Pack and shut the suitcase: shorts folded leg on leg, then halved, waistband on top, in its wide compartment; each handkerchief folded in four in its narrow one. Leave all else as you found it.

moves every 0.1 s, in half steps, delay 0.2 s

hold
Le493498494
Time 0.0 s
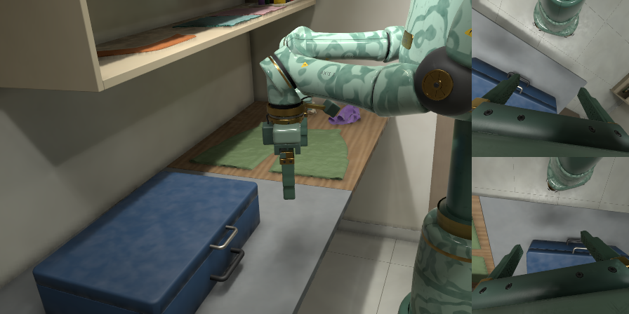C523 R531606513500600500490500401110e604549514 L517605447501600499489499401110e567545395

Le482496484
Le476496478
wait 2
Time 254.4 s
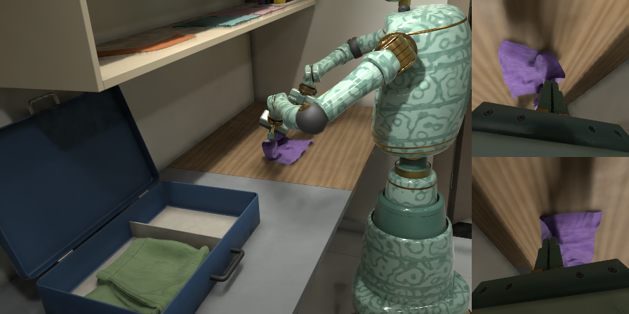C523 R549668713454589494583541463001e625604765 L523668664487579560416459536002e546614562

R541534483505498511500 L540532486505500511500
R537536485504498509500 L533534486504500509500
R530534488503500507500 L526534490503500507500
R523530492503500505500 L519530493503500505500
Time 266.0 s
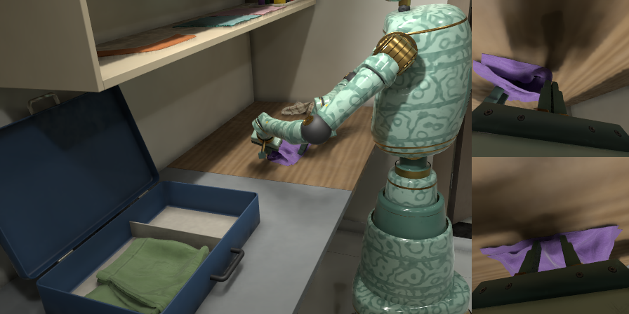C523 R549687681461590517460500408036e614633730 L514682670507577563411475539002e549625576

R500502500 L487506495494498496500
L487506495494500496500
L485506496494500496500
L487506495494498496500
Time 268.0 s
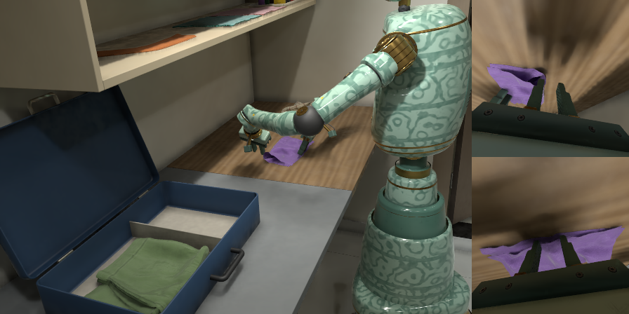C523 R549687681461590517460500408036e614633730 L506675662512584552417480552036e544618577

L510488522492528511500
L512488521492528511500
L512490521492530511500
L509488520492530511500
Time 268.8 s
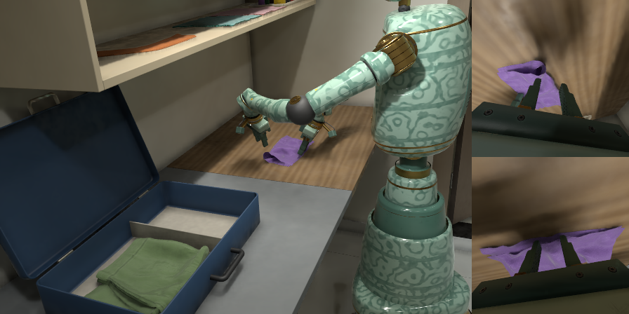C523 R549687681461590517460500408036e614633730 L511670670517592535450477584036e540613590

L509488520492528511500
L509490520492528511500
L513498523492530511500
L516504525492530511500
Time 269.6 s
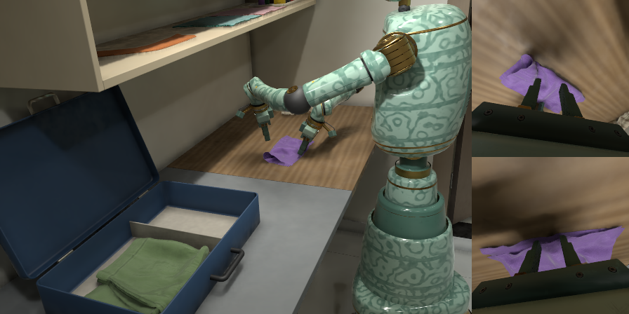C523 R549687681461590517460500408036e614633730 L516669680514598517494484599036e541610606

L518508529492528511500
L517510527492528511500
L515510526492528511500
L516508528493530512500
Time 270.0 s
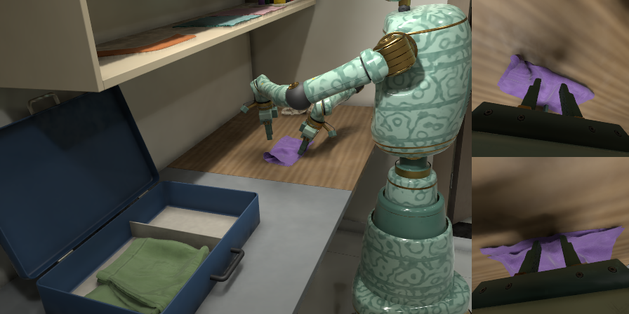C523 R549687681461590517460500408036e614633730 L520672687507600506520492598036e543609615

L516508528493530512500
L515508526494528510500
L509504518496516506500
hold
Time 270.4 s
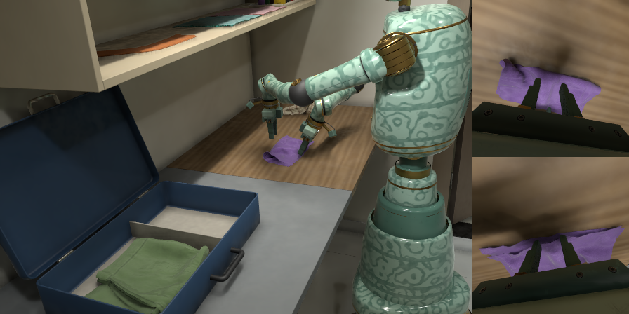C523 R549687681461590517460500408036e614633730 L523673692501600501538499592036e547609624

hold
L499500498500500500500
hold
L502502499
L502520499
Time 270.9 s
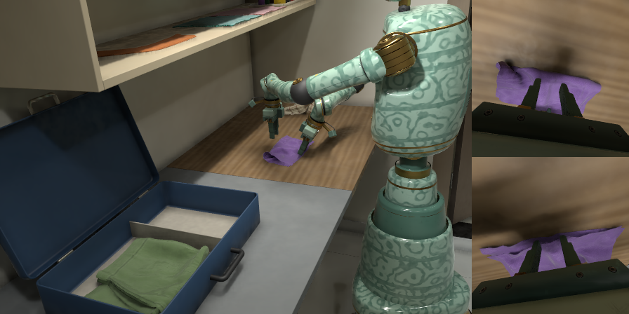C523 R549687681461590517460500408036e614633730 L523673692500600500540500591036e547609625

L500542500
L500552500
L502552499
L500544500500500500500
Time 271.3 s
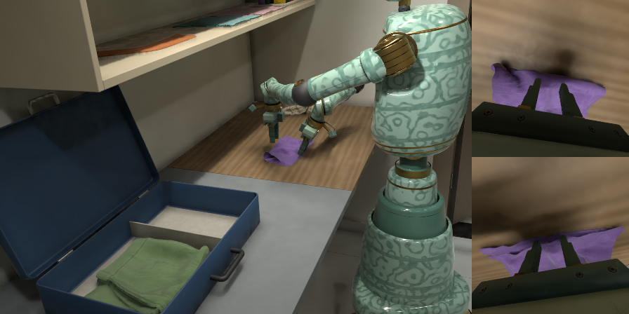C523 R549687681461590517460500408036e614633730 L523681692500600500540500592036e550612627

L500536500
L500520500
hold
hold
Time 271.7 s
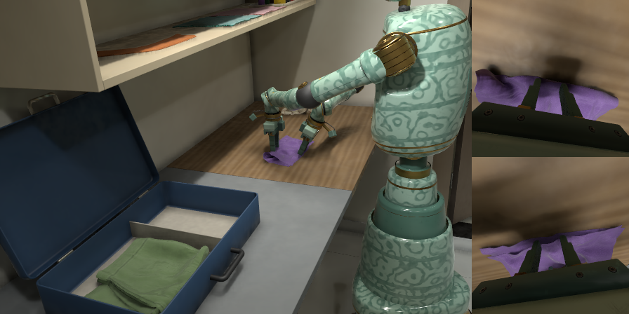C523 R549687681461590517460500408036e614633730 L523688692500600500540500592036e553614629

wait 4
L500500500
L500502500
L500502500
L500502500
L500502500
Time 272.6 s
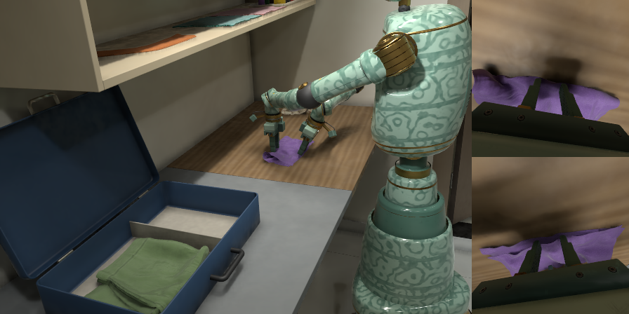C523 R549687681461590517460500408036e614633730 L524689692500600500540500591036e553614629

L500502500
hold
hold
hold
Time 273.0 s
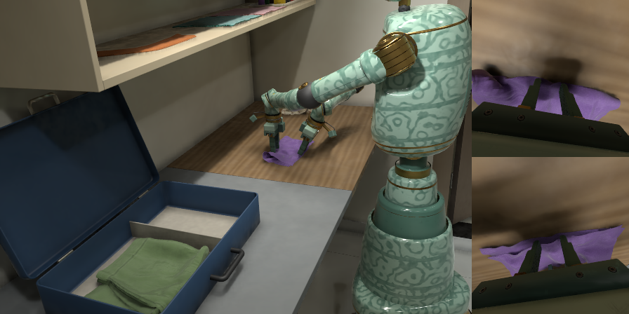C523 R549687681461590517460500408036e614633730 L523689692500600500540500591036e553614630

hold
hold
hold
L500502500
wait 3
L499502498
hold
L500502500
hold
hold
R500502500500500500490 L500502500500500500490
R500502500500500500490 L500502500500500500490
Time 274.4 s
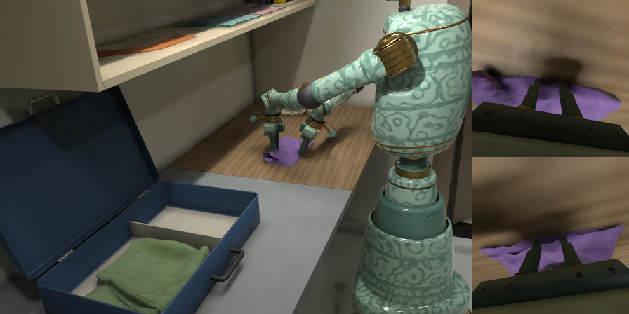C523 R549687681461590517460500408036e614633730 L523689692500600500540500592035e554614630

R500502500499500498490 L502502499500500500490
R503502501499500498490 L502502499500500500490
R500502500500500500490 L499502498498500501497
R500502500500500500496
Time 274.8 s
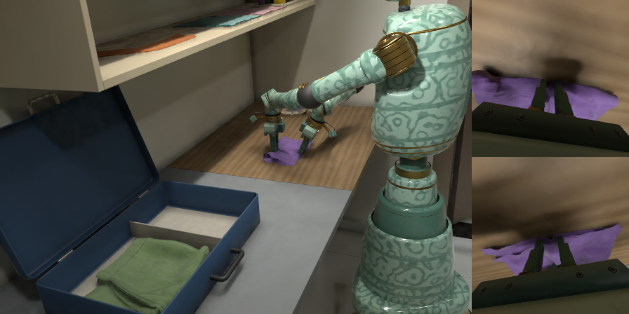C523 R549687681461591517460500408017e614633730 L523689692500600500540500592016e554614630

L500502500500500500500
hold
hold
hold
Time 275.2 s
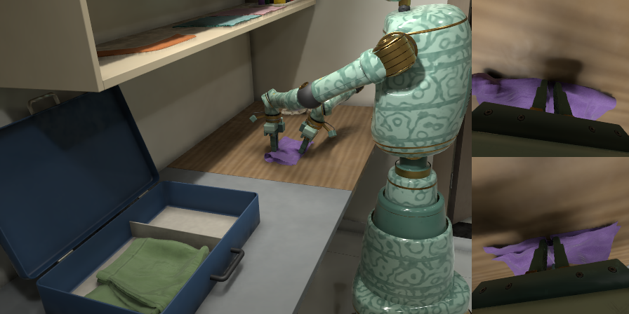C523 R549687681461591517460500408013e614633730 L523689692500600500540500592013e554614630

R500500500500500500494 L501500497500500500493
R500500500500500500494 L501500497500500500493
R500500500500500500495 L500500500500500500495
R502500499500500500495
R502500499500500500495
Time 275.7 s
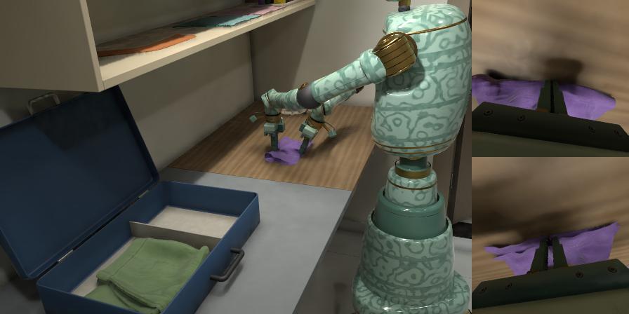C523 R549687681461591517460500408010e614633730 L523689692500600500540500592002e553614630

R500500500
hold
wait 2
R500488500 L502488499
R500476500 L504476498
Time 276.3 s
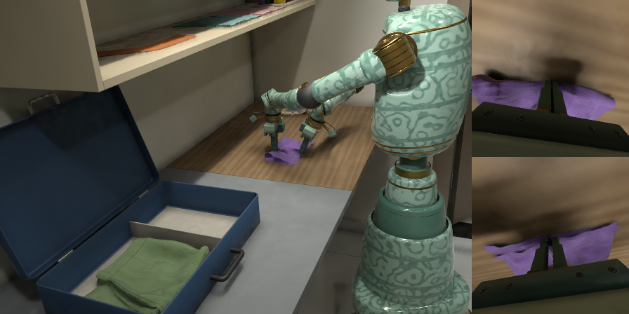C523 R549687681461591517460500408009e614633730 L523689692500600500540500592002e554614630

R500464500 L501464497
R502458499 L502458499
R502456499 L502454499
R500454500 L502454499
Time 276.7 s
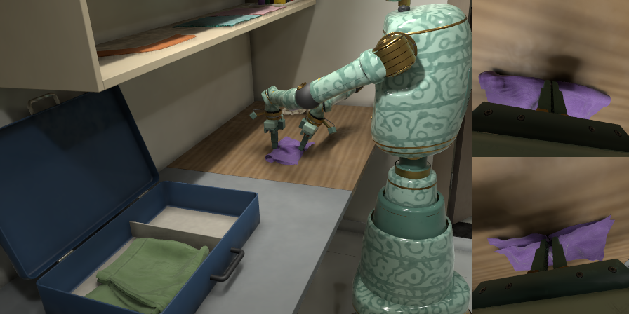C523 R549682681461591517460500408009e613632731 L523684692500600500540500592002e550613626

R500454500 L502456499
R500458500e486486504 L502458499
R500474500 L502472499
hold
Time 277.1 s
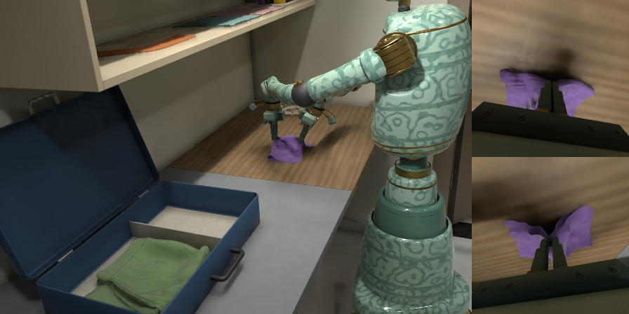C523 R549672681461590517460500408009e611630732 L524674692500600500540500591002e547610624

hold
L500500500
hold
R502496499 L500496500
R501478497 L500480500
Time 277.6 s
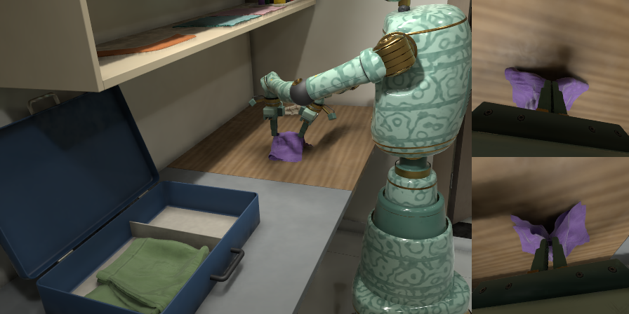C523 R549670681461591517460500408009e611629732 L524672692500600500540500592002e547609624

R499460498 L502460499
R499454498 L502452499
R502454499 L502452499
R503454501501496497500 L501454497499496498500
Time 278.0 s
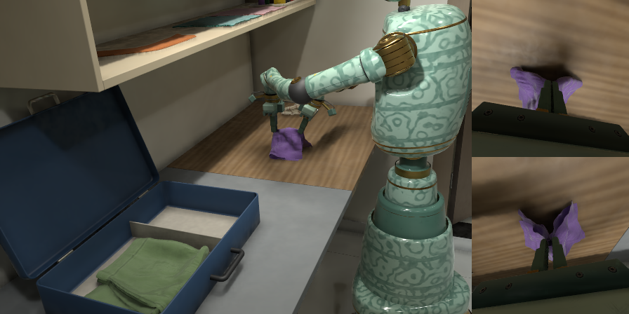C523 R549663681461590517460500408009e609628732 L524665692500600500540500591002e545606623

R505454502503490496500 L503456492501490497500
R509456505504484494500 L506458488502482495500
R512460507504478494500 L507458486503478492500
R513460509504474494500 L506460484505476491500
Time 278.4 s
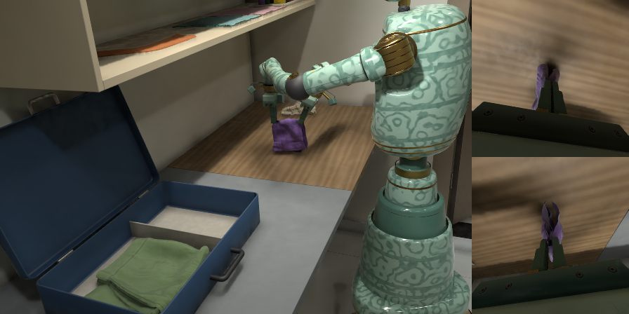C523 R551653682462591515468503405009e606623734 L524655690502600501531498595002e542602620

R513462509505474491500 L508462483506474493500
R512462507506472490500 L510462480506470493500
R512464507507470492500 L509462478506468493500
R513466509507468492500 L512464479507468492500
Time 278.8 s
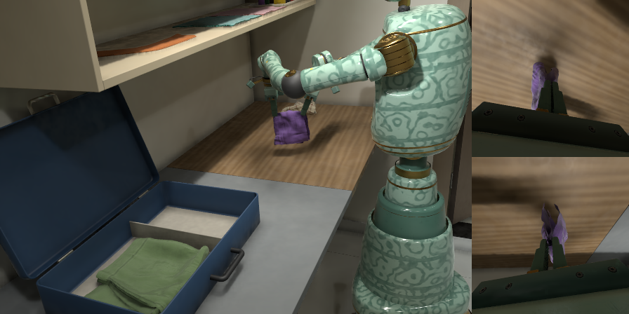C523 R553645683464593511486507401009e604617739 L526647687506600506514493599002e539599614

R512466512507468492500 L514468478507468492500
R510468511508466494500e498480514 L514468478507468492500
R510470511510466493500e497480512 L516468477510466493500
R511472510510466493500e493464519 L517470476511464495500
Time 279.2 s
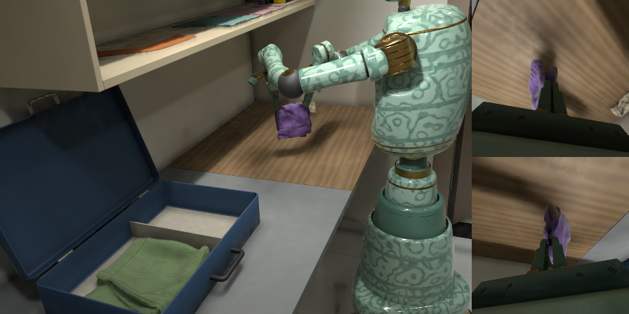C523 R556638686467594508511513401009e604611743 L528640683509599514489487599002e535596605

R509470509511466495500e494460520 L517472476511464495500
R507474510511466495500 L520474477511466495500
R507476510512464497500 L521474479511466495500
R505478511512464497500 L523478478509466496500
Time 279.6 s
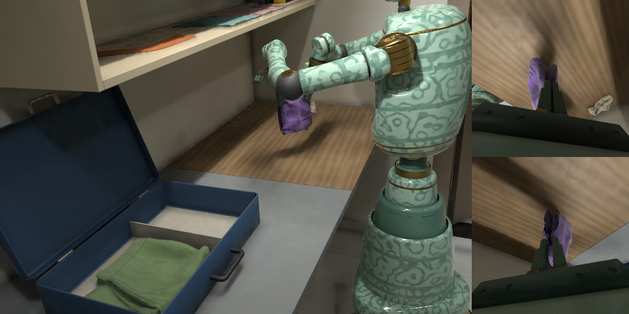C523 R558632688469595508540520410009e603605746 L532633677507597525460479589002e534594594

R504478509512466497500 L523478478510466498500
R503478507511468499500e499474512 L524480480511466499500
R503480505512468501500 L524480480511468499500
R501484506512468501500 L525482482511470499500
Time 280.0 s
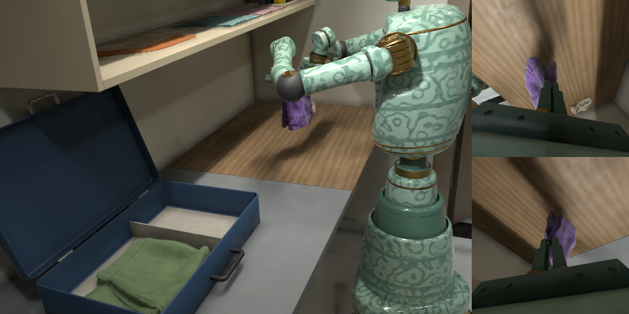C523 R558628690469595508559526423008e603601748 L536629673501594533441474576002e533593584

R501486506509470500500 L524484484511470499500
R501486506509472500500 L523486487510470502500
R500488504510474502500e502486508 L523488487508472503500
R499490503508474503500e502488508 L523490487507474501500
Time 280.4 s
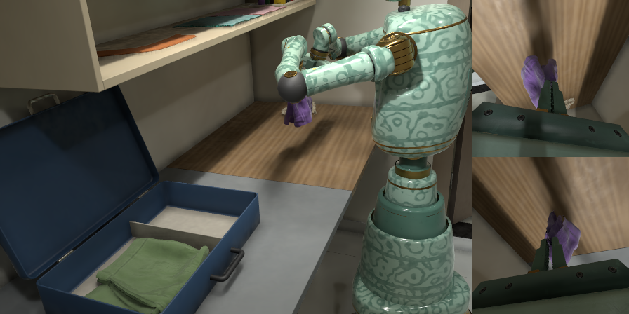C523 R558625691467594508574531441008e603599749 L541626670492591540426468559002e534591578

R498492501508476503500e502498504 L521490488507476501500
R500494500508478503500e503508501 L517494490506478504500
R500496500506482504500 L516496492505482502500
R500498500504488503500 L512498497503488501500
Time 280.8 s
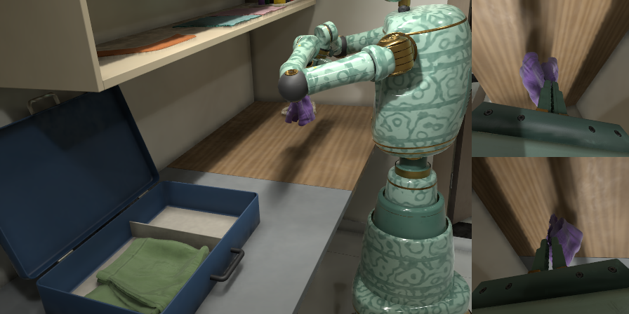C523 R558623691463593507584537459008e604598750 L546624667482589543416463541002e534590576

hold
hold
hold
L501498497
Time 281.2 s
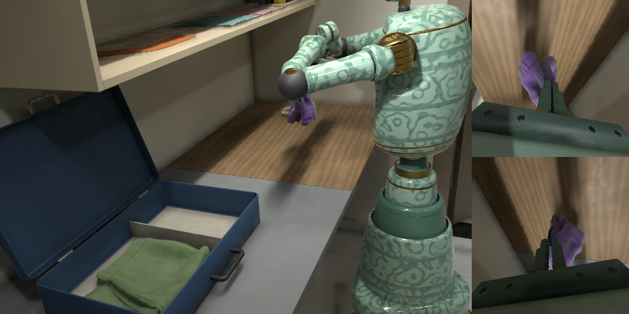C523 R558623692462592507585538463008e604600750 L547624667480588543415463537002e534589576

hold
hold
hold
hold
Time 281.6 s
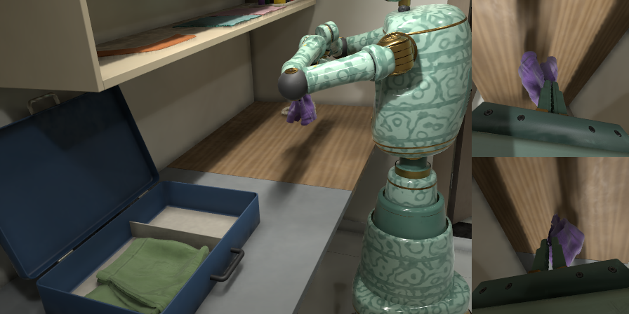C523 R558623692462592507585538463008e604600750 L547624666480588543415463537002e534589576

hold
hold
hold
B500502500
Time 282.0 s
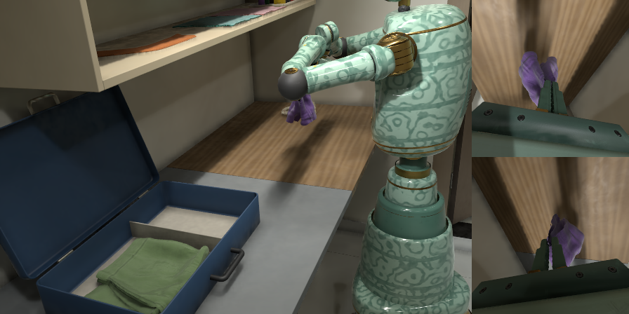C523 R558623692462592507585538463008e604599750 L547624666480588543415463538002e534589576

B500506500
B500511500
B500516500
B500521500
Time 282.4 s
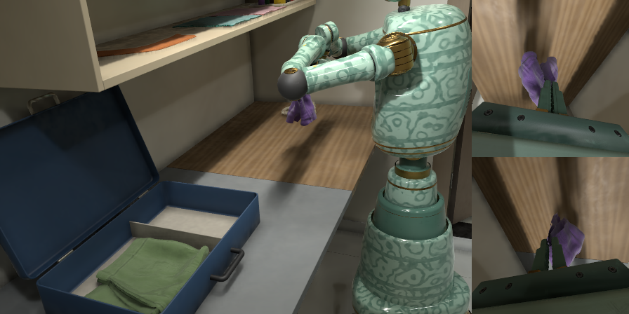C523 R557623690462592507585538462008e603600748 L546624665480588542415463538002e533589574

B500526500
B499530500
B499533500
B500537500
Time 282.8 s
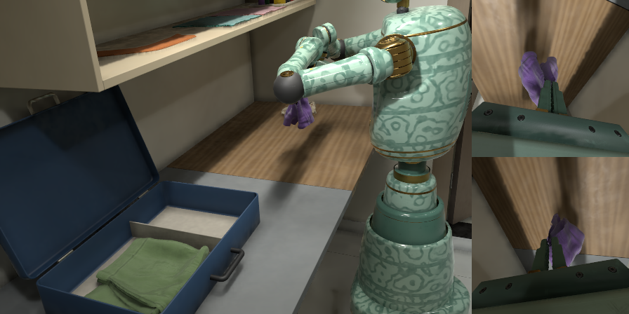C523 R553623680462592507585538462008e599600738 L541624655480588542415463538002e529589564

B500541500
B500545500
B499548500
R502498499 B499551500
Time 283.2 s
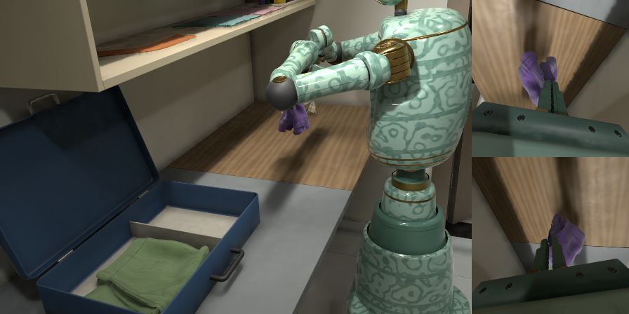C523 R545623664462592507585538462008e592600722 L534624639480588542415463538002e521589548

B499554500
B500556500
B500557500
B500559500
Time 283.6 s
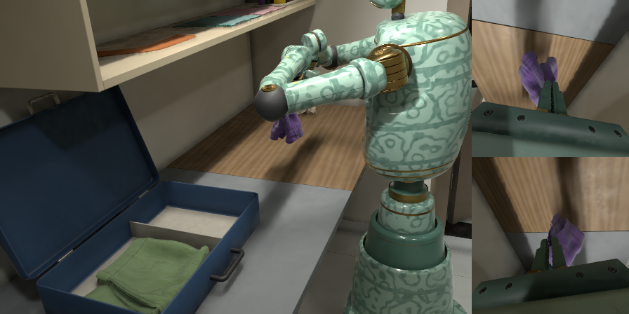C523 R536623643462592507585538463008e583599701 L525624618480588542415463538002e512589527

B499561499
B499562499
B499562500
B500562500
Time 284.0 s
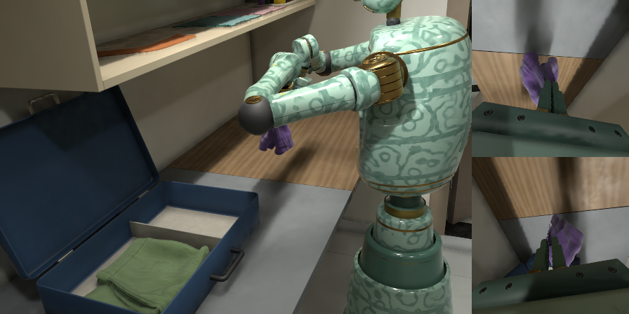C523 R526623619462592507585538462008e572599678 L515624594480588543415463538002e502589504

B500562500
B499562500
B499561500
B499559500
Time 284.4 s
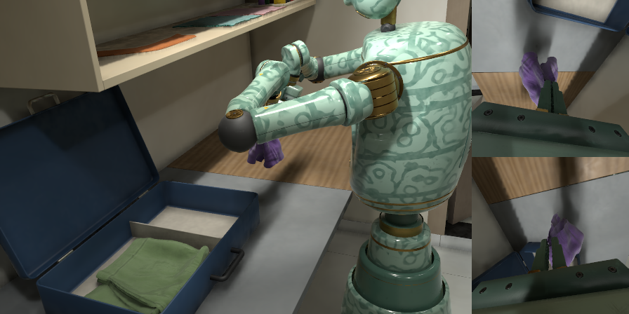C523 R515623595462592507585538462008e561599653 L504624570480588542415463538002e491589479

B500557500
B500556500
B499554500
B499551500
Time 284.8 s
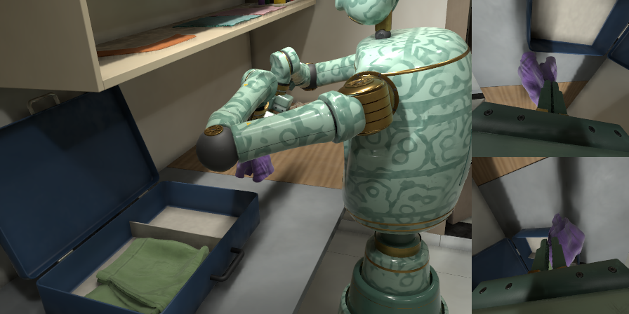C523 R505623572462592507585538462008e551599631 L494624547480588543415463538002e481589457

L503498501 B500547500
B500544500
B499541500
B499538500
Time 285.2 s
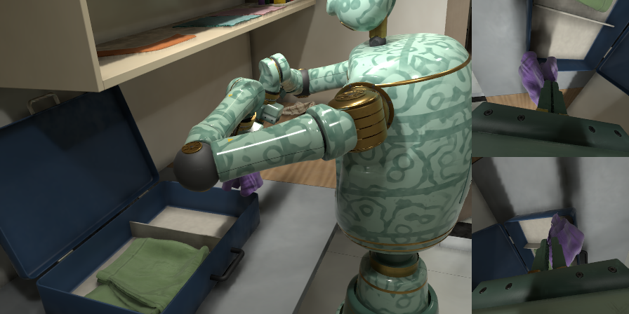C523 R496623553462592507585538462008e543599612 L485624528480588543415463538002e472589438

B500534500
B500529500
B500525500
B500520500
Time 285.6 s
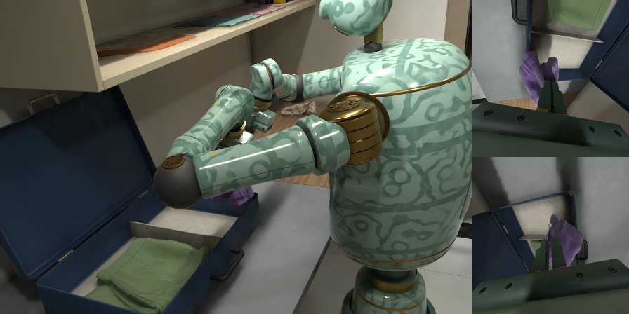C523 R490623538462592507585538462008e537599598 L478624513481588543415463538002e466589424

B500516500
B500511500
B500506500
hold
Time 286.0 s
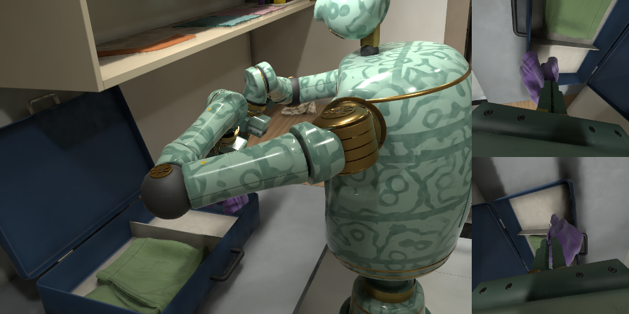C523 R487623532462592507585538462008e534599591 L476624507480588543415463538002e463589418

hold
hold
hold
hold
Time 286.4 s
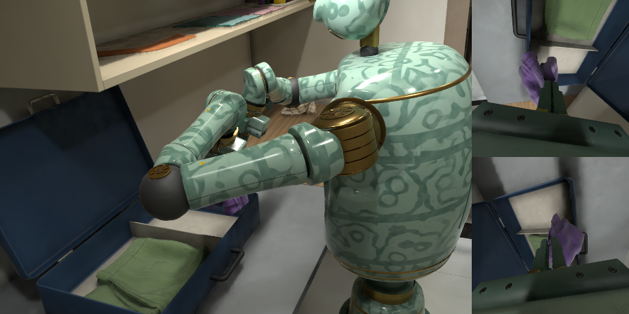C523 R487623533462592507585538462008e534599591 L476624507480588542415463538002e463589417

hold
hold
hold
hold
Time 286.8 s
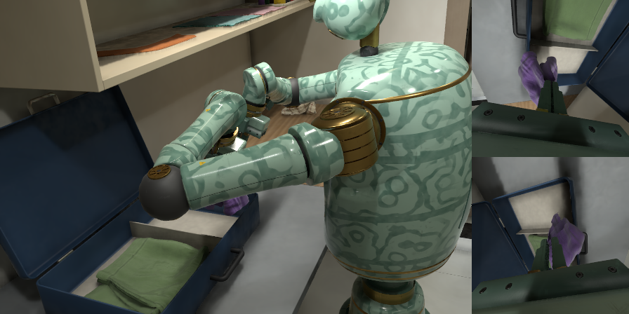C523 R487623532462592507585538462008e534599591 L476624507480588543415463538002e463589417

hold
R494500510502500504500 L495500509502500504500
R485502520503498507500 L488500521504498509500
R476504533504498509500e519520513 L479504534505498511500
